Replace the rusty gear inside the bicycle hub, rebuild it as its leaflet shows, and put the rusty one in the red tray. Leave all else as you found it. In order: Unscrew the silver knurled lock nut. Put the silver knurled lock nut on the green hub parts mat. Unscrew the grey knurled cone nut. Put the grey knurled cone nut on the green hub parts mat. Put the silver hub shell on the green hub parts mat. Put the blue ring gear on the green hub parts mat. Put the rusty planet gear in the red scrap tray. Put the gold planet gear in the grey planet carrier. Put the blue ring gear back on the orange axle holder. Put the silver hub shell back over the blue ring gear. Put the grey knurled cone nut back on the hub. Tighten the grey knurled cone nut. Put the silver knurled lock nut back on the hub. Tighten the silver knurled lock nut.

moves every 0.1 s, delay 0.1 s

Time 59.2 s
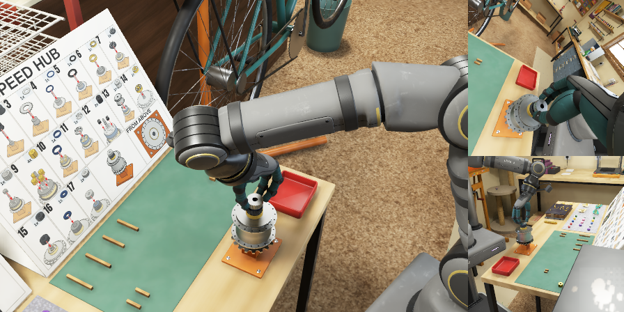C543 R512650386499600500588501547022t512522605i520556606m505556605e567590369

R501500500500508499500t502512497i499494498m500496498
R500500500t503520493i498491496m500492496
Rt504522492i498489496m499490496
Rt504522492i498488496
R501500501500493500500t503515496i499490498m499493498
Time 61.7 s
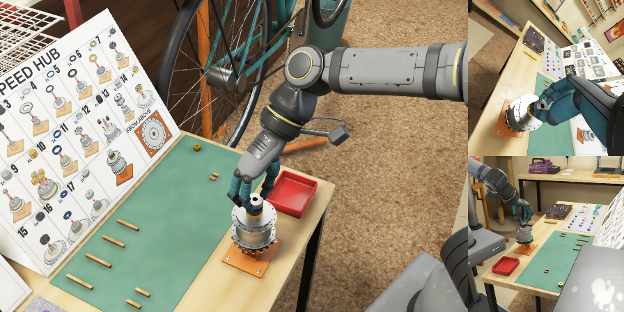C543 R513650386501600500426501432018t513524604i520555606m505555605e589584360

R500500500499430500500
R500500500499442499500t500518494i499489496m500492497
R500500500499460499500t500508498i500495499m500497499
R500500500500475499500t499500500i500501500m500501500
R501500500500490499500t500499500i499502500m500502500
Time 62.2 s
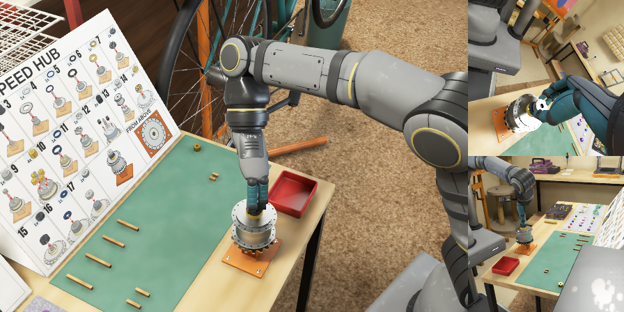C543 R512650386500600500513500401019t514523604i520555606m505554605e562591360

R501500501500500500500t499499500i499502500m500503500
R501500501500514500500t499499500i499502500m500503500
R500500501500527500500t499497499i500504500m500504500
R501499501500546500500m500502500e531486495
R501499501500561500500
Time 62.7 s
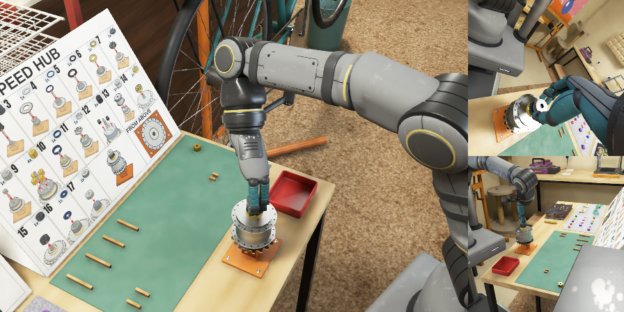C543 R512650386500600500507500400025t513520605i519558606m505558605e564590360

R501499501500572500500t500499500
R501500501500576500500m500501501
R501500501499578500500
R500500500500578501500
R500498500500576501500
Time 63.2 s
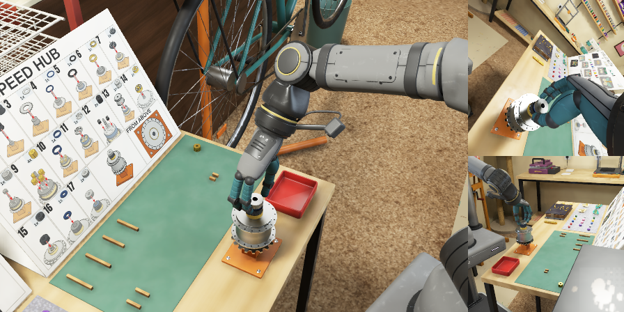C543 R513651386502600500416501446030t513518604i520560606m505560606e598584361

R499497500502574502500
R499497501502571501500
R499498501502569501500
R499499501501569501500
R499500501501570500500
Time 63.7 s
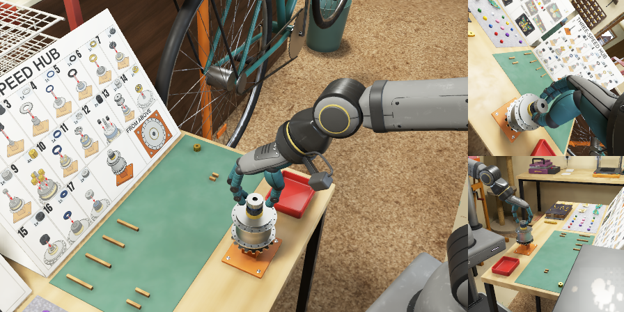C543 R513650386501600499410501543030t513518604i520560606m505560606e607585346

R499500502501573500500
R499500502501576500500
R499499502502578500500
R499499502502578500500
R499499502501578500500
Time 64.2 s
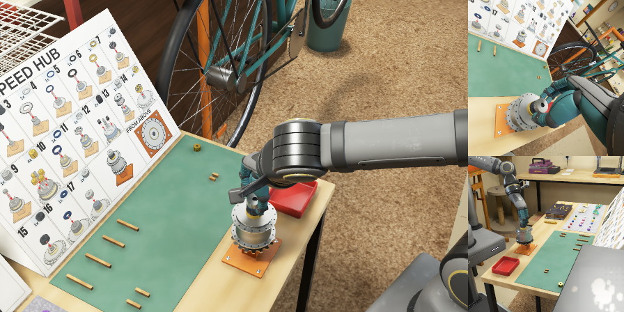C543 R513650386500600499492501600030t513518604i520560606m505560606e590584348

R500499502501578500500
R500499502500577499500t500503501i500495500m500495500
R501500501500570498500t500504501i500494500m500494500
R501500501500558498500t500504500m500494499
R501501501500537498500t500506500i500494500m500499500
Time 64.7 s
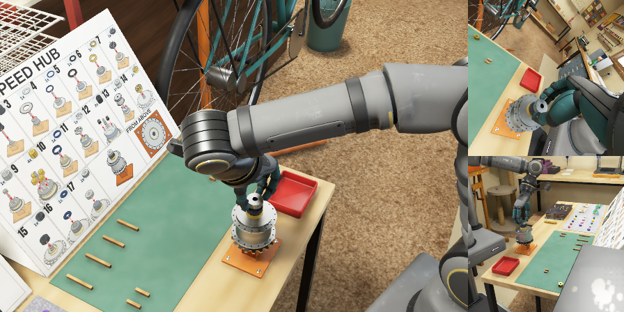C543 R512650386499600500582501557023t513521605i520556606m505556606e569589369

Rt500502499i500498499m500498499
Rt501510498i500495499m500494498
Rt502516495i499492497m500490496
Rm500491497
Rt502516495i499492497
R500499500500488500500t502516495m499491497
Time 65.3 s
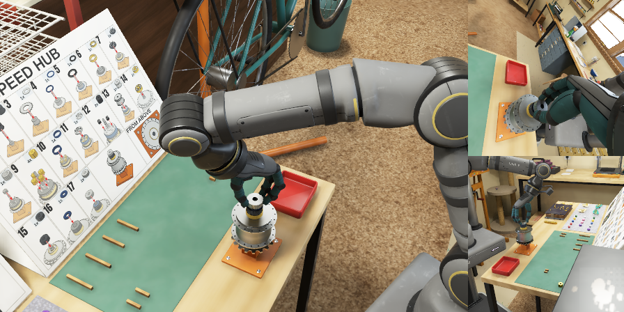C543 R512650386500600500593500536019t513523604i520554605m506555605e566591371

R500499500500471500500t502517495
R500499500500451501500i498491498m499490496
R500499501500436501500
R500499501500427500500t501519494i498490497m500490496
R500499500500423500500t501521493i498488496m500489495
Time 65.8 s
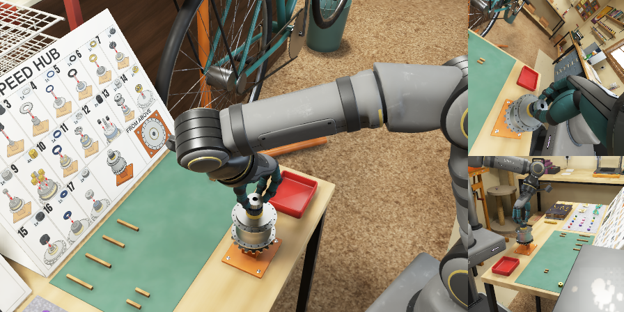C543 R512650386499600500562501578019t514523604i520554606m505554605e577585361

R501500500500422499500
R501500500500422500500
R501499500501423500500m500489496
R500499500500424501500
R500499501500426501500
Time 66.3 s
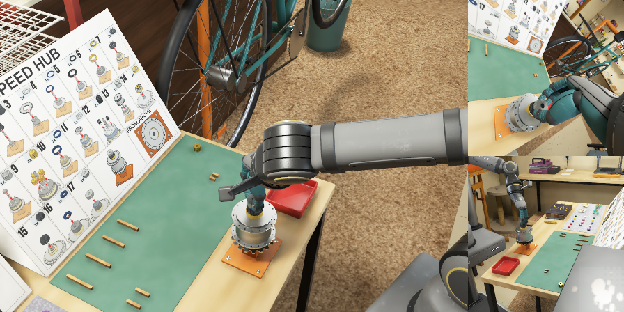C543 R512650386501600500459501591018t514524604i520554605m505554605e600585340

R500499501500429501500
R500499501500430501500
R500499501499431501500
R500500501499429500500
R500500501499427500500
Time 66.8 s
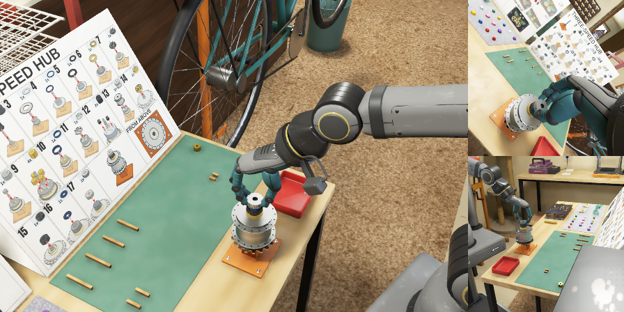C543 R512650386501600501401501515018t514524604i520555605m505555606e607585354

R500500501499424500500
R500499501499422500500
R500499501499421501500
R500499500499421501500
R500499500498424500500
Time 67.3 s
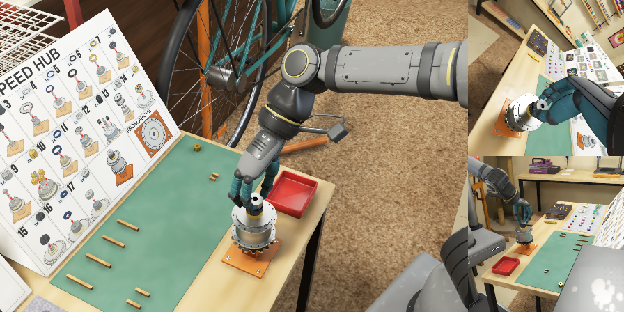C543 R512650386500600502439501421018t514524604i520555605m505555606e580585359

R500499500498433499500t500520493
R500500500499447498500t500515496i499491498m500492497
R500500500499464499500t500504499i500498499m500498499e472513500
R500500500500480499500t500499500i500501500m500501500
R500500501500493500500i500502500m500502500
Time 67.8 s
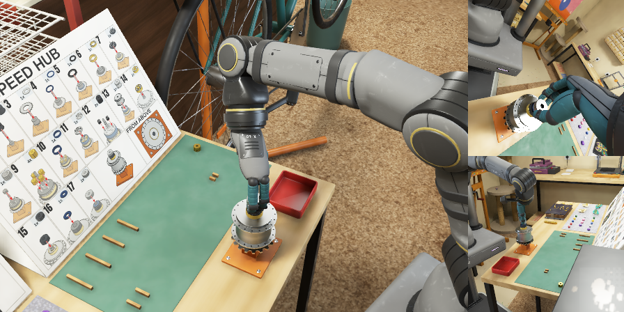C543 R512650386500600500515500401020t514522605i521555606m505555606e562591359

R500500501500504500500t500499500i500502500m500502500
R501500501500518500500t499498500i500502500m500503500
R501499500500533500500t499496500i499504500m500505500
R501499500500551500500m500503500
R501499500500565500500t499498500
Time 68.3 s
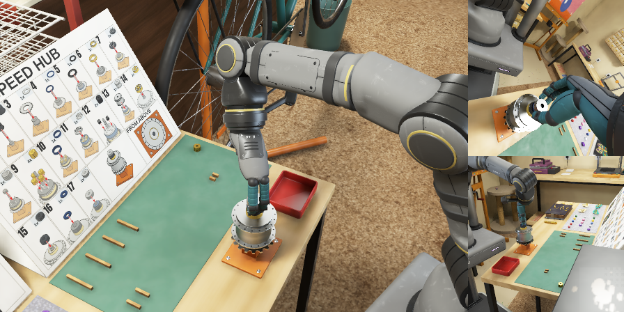C543 R512650386500600501497501400027t514519605i520559606m505559606e567588359

R501499501499574500500m501500500
R501499501499577500500
R501500501499577501500
R500499501500577501500
R499498500501575501500
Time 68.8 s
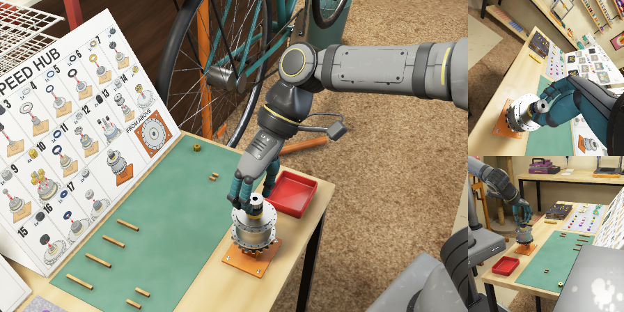C543 R513650386502600500413501451030t513518605i520561606m506560606e599584360

R499497500501573501500
R499497500502571502500
R499497501502569501500
R499498501502570501500
R498499502501571500500
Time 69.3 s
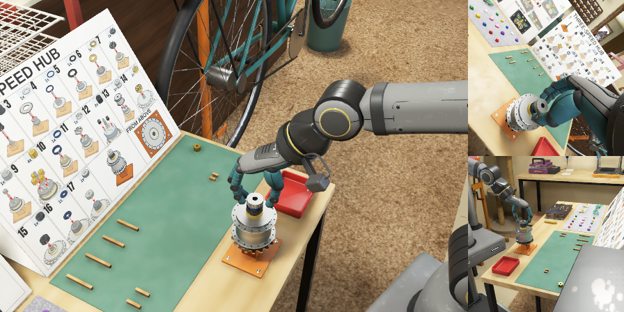C543 R513649386501600499412501548030t513518605i520561606m506560606e607586345

R499500502501574500500
R499500502501576500500
R499500502501578500500
R499499502501578500500
R500498502501579500500
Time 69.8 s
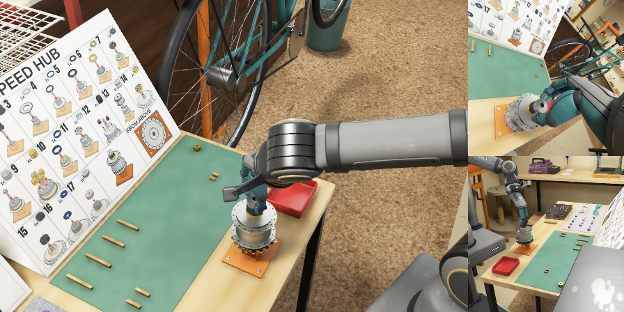C543 R512650386500600499498501600030t513518605i520561606m506560606e588584349

R500498502501579500500e438514562
R501499502501575499500t500506500i500494500m500494500
R501501501500567498500
R501501501500551498500t500506500i500494500m500494500
R501501501500531498500i500493500m500499500
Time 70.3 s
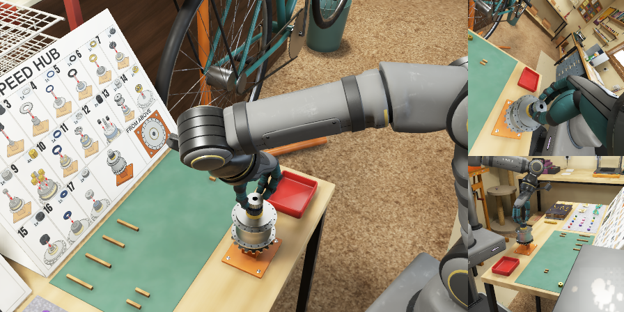C543 R512649386499600500580501559023t513521605i520557606m506557606e570588366

Rt501505499i500497499m500496499
Rt502513496i499494498m499493497
R500500500t503520493i498491496m499489495
Rt503516495i499493498m499492497
R501499500499497500500m500493497
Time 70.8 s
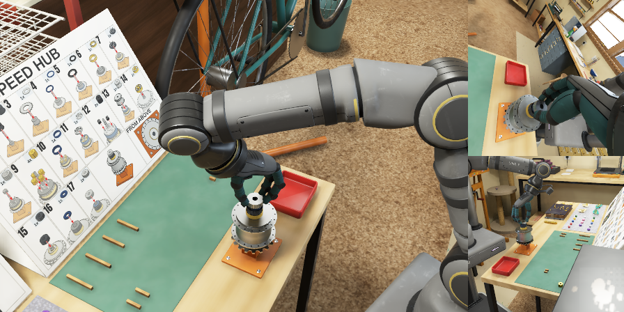C543 R512649386500600501593499536018t512523604i520554605m505554605e566591370

R501499501499483500500t502514496i499493498
R501499501499465501500
R501499501500445501500t501513496
R500499501500432501500
R500499500501425500500
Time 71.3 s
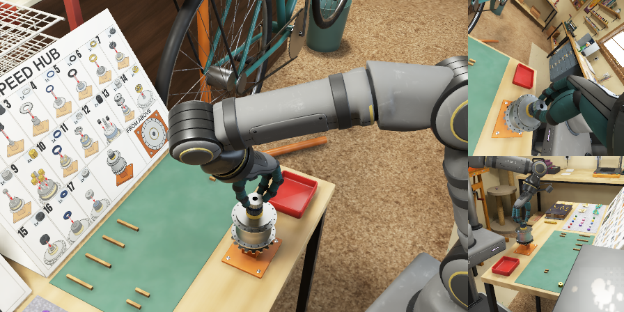C543 R512649386500600499578501562019t514523604i520554605m505554605e571588366

R500499500501422500500t501516495i499492497
R500500500501421499500t501518494i499491497m500492497
R500499501500421500500t501519494i498490497m500491497
R500499501500422500500
R500499501500424501500t501518494
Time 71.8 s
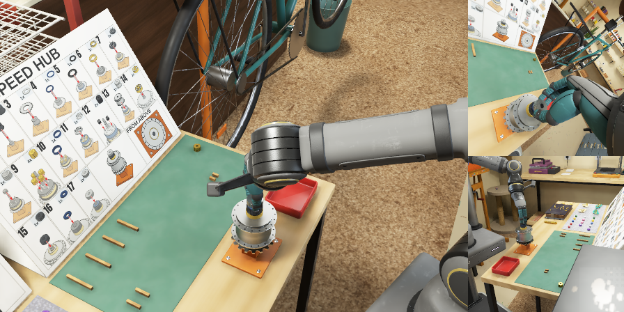C543 R512650386501600499471501596018t514524604i520555605m505555605e598585342

R500499501500427501500
R500499501500429501500
R500499501499430501500
R500500501499430501500
R500500501499428500500
